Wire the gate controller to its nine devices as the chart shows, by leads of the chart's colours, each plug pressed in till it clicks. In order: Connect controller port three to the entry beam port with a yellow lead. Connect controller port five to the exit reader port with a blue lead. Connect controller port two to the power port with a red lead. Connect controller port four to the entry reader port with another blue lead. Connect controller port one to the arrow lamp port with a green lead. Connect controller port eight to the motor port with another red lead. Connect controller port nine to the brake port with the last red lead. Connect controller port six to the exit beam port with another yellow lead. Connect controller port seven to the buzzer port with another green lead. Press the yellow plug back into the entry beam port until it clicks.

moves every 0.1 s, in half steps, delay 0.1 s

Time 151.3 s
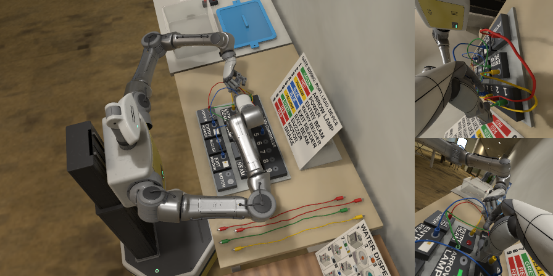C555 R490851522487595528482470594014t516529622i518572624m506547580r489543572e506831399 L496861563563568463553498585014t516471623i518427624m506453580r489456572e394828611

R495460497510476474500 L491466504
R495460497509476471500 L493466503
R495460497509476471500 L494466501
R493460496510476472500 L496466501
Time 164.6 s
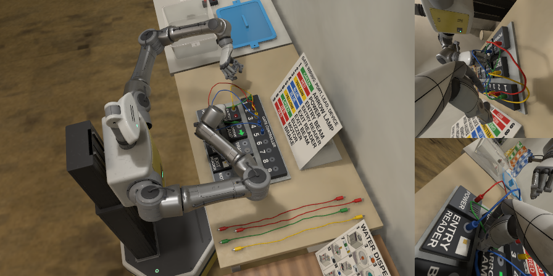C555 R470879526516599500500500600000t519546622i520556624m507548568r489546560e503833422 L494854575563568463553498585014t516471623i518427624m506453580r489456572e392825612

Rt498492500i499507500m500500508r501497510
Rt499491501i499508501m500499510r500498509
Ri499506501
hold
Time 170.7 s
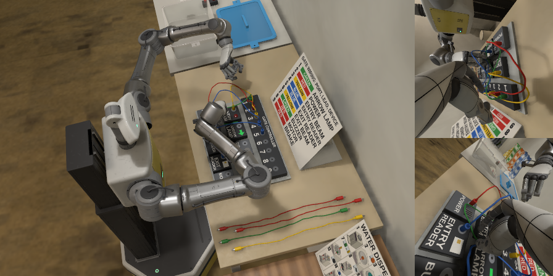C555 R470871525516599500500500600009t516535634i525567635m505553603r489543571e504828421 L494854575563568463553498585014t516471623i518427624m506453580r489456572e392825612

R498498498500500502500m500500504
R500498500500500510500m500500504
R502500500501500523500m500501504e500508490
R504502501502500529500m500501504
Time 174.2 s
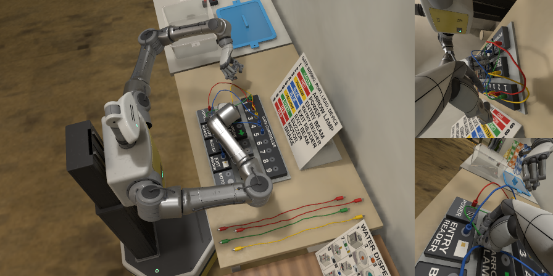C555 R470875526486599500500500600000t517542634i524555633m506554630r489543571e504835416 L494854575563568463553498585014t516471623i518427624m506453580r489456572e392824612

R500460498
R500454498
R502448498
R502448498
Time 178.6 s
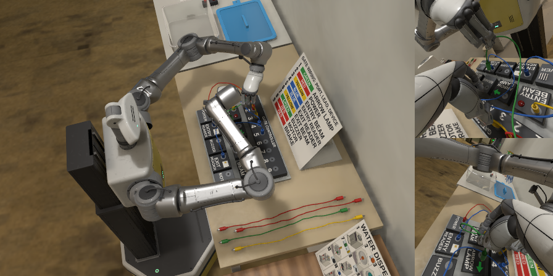C555 R474837517485599500500500600000t517542634i524555633m506554630r489543571e505808408 L502852531489599491534513593017t516473622i518425624m506453580r489456572e441821594

L503498431511494535500
L490500434511494535500
L476504441511494533500
L456508457508496526500
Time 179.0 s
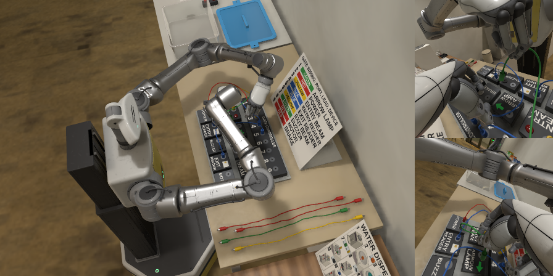C555 R474837516485599500500500600000t517542634i524555633m506554630r489543571e505808408 L500852517461592499525512596017t516473622i518425624m506453580r489456572e454820582

L443508473506496520500e492506508
L443506487e481500522
L454504494
L472504498
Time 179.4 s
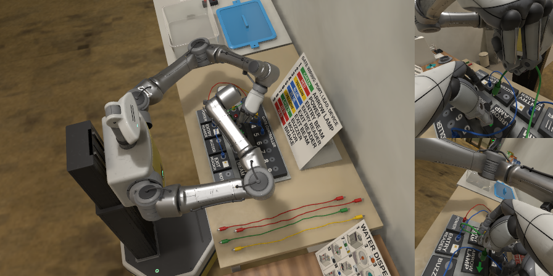C555 R473837517485599500500500600000t517542634i524555633m506554630r489543571e505808408 L489853513453588501523512597017t516473622i518425624m506453580r489456572e451820585

hold
hold
hold
hold
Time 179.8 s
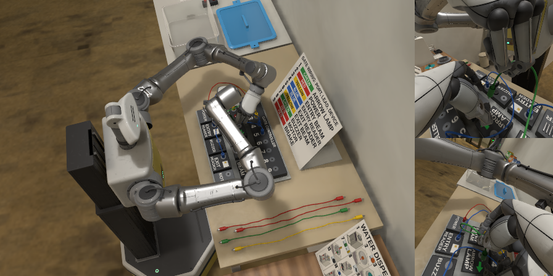C555 R474837516485599500500500600000t517542634i524555633m506554630r489543571e505808408 L488853513453588500523512597017t516473622i518425624m506453580r489456572e450820586

hold
hold
hold
L498498498
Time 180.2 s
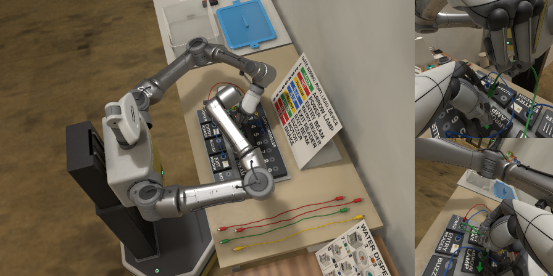C555 R474837516485599500500500600000t517542634i524555633m506554630r489543571e505808408 L488853513453588500523512597017t516473622i518425624m506453580r489456572e450820586

L498496500500492500500
L498496502500476502500
L495498503500474500500
L496498501500484500500
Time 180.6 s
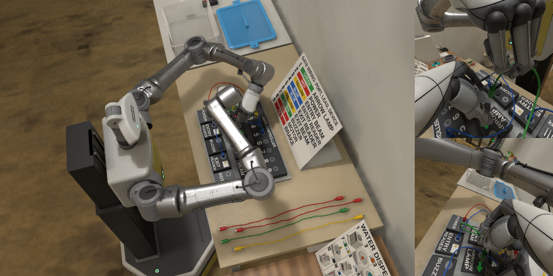C555 R474837516485599500500500600000t517542634i524555633m506554630r489543571e505808408 L488853513452588495513512598017t516473622i518425624m506453580r489456572e448820588

hold
hold
hold
hold
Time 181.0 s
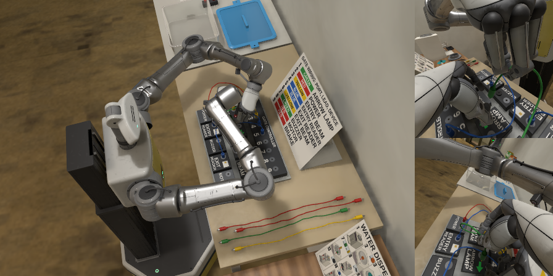C555 R474837516485599500500500600000t517542634i524555633m506554630r489543571e505808408 L488853513453588493509512599017t516473622i518425624m506453580r489456572e446820590

hold
hold
hold
L484498496
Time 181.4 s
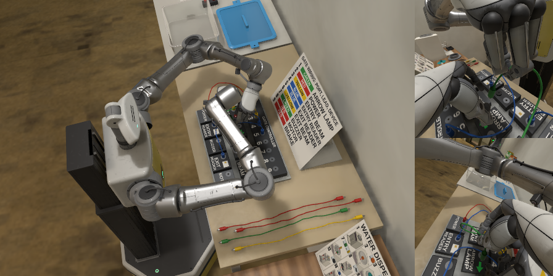C555 R474837517485599500500500600000t517542634i524555633m506554630r489543571e505808408 L488853514453588493509512599017t516473622i518425624m506453580r489456572e445820590

L471498493
L469498493
L477498495
L488500497
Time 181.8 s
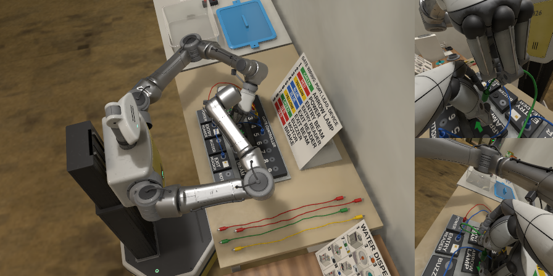C555 R474836517485599500500500600000t517542634i524555633m506554630r489543571e505808408 L482853513453588493509512599017t516473622i518425624m506453580r489456572e443820592

hold
hold
hold
Lt501498500i500502500
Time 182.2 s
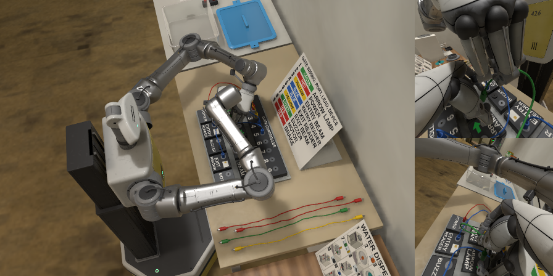C555 R474837516485599500500500600000t517542634i524555633m506554630r489543571e505808408 L482853513453588493509512599017t516473622i518425624m506453580r489456572e442820592

Lt501495500i500505500
Lt501495500
Lt501495500i500505500
Lt501495500i501505500
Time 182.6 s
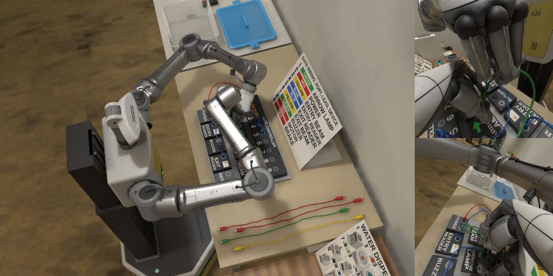C555 R474837517485599500500500600000t517542634i524555633m506554630r489543571e505808408 L482853513453588493509512599010t517468622i518430624m506453580r489456572e442820592

Lt501495500i501505500
Lt501495500i501505500
Lt501495500i500505500
Lt501495500i500505500
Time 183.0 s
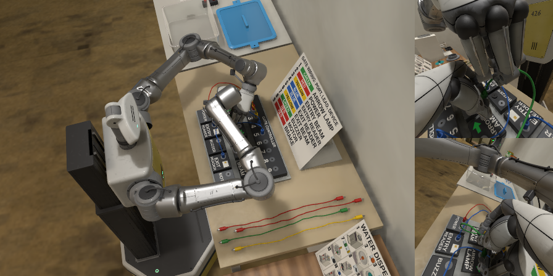C555 R474837517485599500500500600000t517542634i524555633m506554630r489543571e505808408 L482853513453588493509512599003t517463623i519434624m506453579r489456572e442820592

Lt500495498i500505497r500500499
Lt501487494i502514492m500500498r500500497
Lt502479490i504521487m500500496
Lt502477490i504522487r500500497
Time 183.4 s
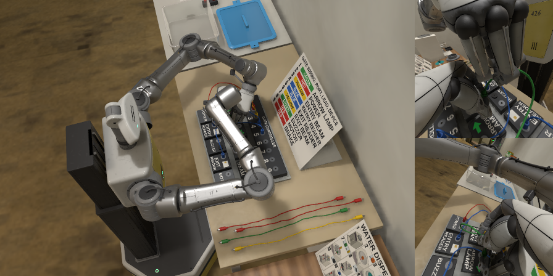C555 R474836517485599500500500600000t517542634i524555633m506554630r489543571e505808408 L482853513453588493509512599000t518461622i519436623m506453578r489456569e442820592

Lt502477490i504522488m500500497r500500497
Lt502478490m501500497r500500497
Lt502478490m501500497r500500497
Lt502483493i502517491m500500497r500500497
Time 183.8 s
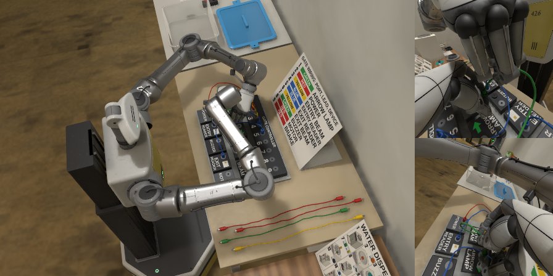C555 R474836517485599500500500600000t517542634i524555633m506554630r489543571e505808408 L482853513453588493509512599000t518461622i520436623m507453573r489456566e442820592

Lt501488496i501512494m500500497r500499497
Lt501491497i498510495m500500497r500499497
Lm500500497r500499497
Lt501491497m500499497
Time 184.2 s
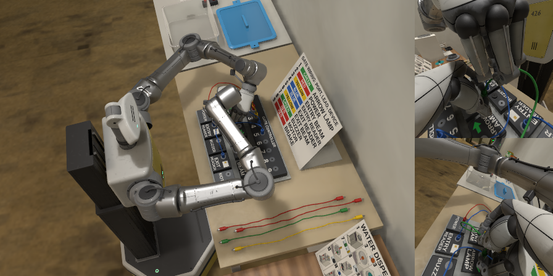C555 R474836517485599500500500600000t517542634i524555633m506554630r489543571e505808408 L482853513453588493509512599000t518461622i519436624m507453570r489455562e442820592

hold
Lm500498499r500498499
hold
Rt498488501i499514502m499490486
Rt494465500i492534498m500490457
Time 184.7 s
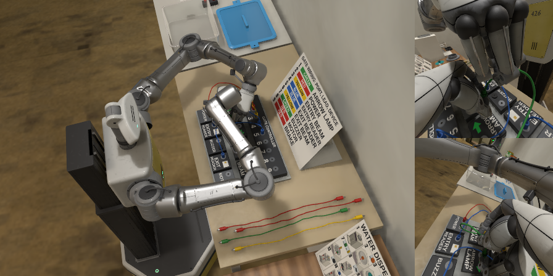C555 R474837516485599500500500600000t517542634i524555633m506554630r489543571e505808408 L482853513453588493509512599001t518461622i519436623m507451568r489453560e442820592

Ri493529494m501495452
Ri494514490
Rt499492499i499497492
Ri501492496
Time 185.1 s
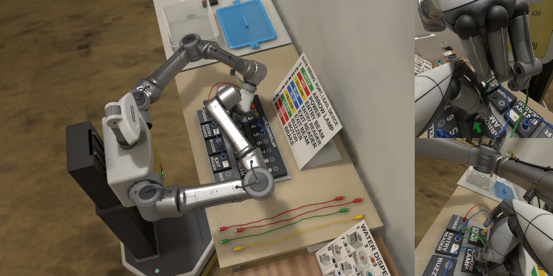C555 R474837516485599500500500600040t512509634i517584627m507546582r489543571e505808408 L482853513453588493509512599001t518461622i519436623m507451568r489453560e442820592

R495496497t500507499i500498500m500500499
R480478489t502523494i501489496m500500497r500500497
R466462478t501502497i500498500m500499500r499500500
R460462448500502508500t500498494i500498500m500500501r500500501
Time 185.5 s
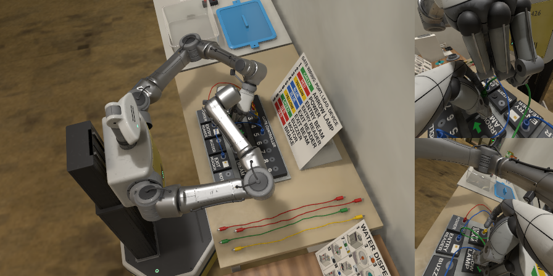C555 R472835516485599500500500600031t513515633i517577623m507547579r489543571e505807408 L482853513453588493509512599001t518461622i519436623m507451568r489453560e442820592

R465476420502506519500t500495493
R487504405502508527500t502505492
R510530402503508533500t502509495
R530550410502508535500t502510498
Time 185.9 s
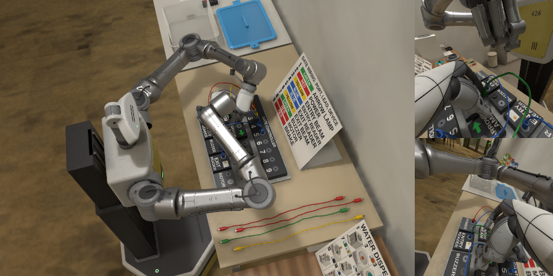C555 R466830502475597502504499600028t514517624i517575623m507547580r489543572e505808395 L482853513453588493509512599001t518461622i519436623m507451568r489453560e442820592

R541560419503506533500t500507500i502490497m500500498r500500498
R544566424501506533500t499497500i500499500m499500500r500500499
R547568427501508533500t500498500i500502501
R549568427501508533500t500501500m500500501r500500501e463568418
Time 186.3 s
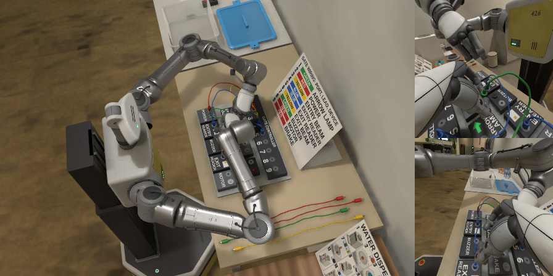C555 R473842485453588506509498600017t515525623i518569622m507547579r489543571e502824372 L482853513453588493509512599001t518461622i519436623m507451568r489453560e442820592

R549566429501508531500t501504500e461560428
R544562434502508529500e463554445
R535552444501506525500e470546460
R520532466e484526480
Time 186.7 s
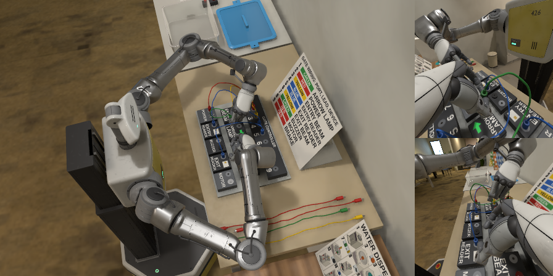C555 R483856470433573512517499599019t516526623i518575624m507547580r489543571e492839354 L482853513453588493509512599001t518461622i519436623m507451568r489453560e442820592

R507510487499500504500e497510497
Re503500505
R498498500
Lt501490496
